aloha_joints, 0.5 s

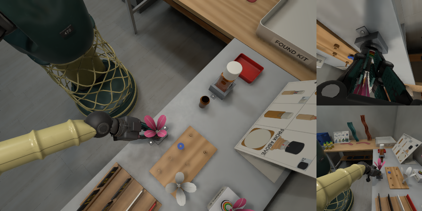R joints 112 44 51 122 49 29 -119, 720 -60 66, 49 48 -73, -69 73 1, 13. Torso joints 583. Camera 860 -122 784, -26 22 -94, 74 67 -5
[1.961, 0.769, 0.885, 2.137, 0.862, 0.509, -2.083, 0.11, 0.583]

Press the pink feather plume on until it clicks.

[1.949, 0.771, 0.891, 2.137, 0.846, 0.518, -2.068, 0.30, 0.583]
